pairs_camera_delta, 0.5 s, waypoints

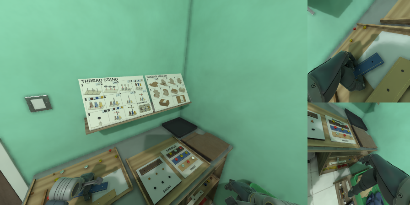R 329 413 418, 4 92 38, 21 -38 90, 96, tips 15 -12 123, 21 106 124, 4 106 125, -13 107 122, -28 104 102. L -338 473 553, 0 94 34, 26 32 -91, 21, tips 16 -21 106, 17 -72 107, 6 -44 71, -10 -41 63, -21 -40 58. Base. Camera 636, 0 -94 -33

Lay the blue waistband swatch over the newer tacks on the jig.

R: position x=+0 y=+0 z=+0 | L: position x=+8 y=-25 z=-7 rotation rx=-0.2 ry=-0.5 rz=-0.2 grip=-15 thumb thumb_x=+0 thumb_y=-6 thumb_z=-1 index index_x=+1 index_y=+7 index_z=-1 middle middle_x=+0 middle_y=+0 middle_z=-5 ring ring_x=+0 ring_y=+0 ring_z=-5 little little_x=+1 little_y=-1 little_z=-4
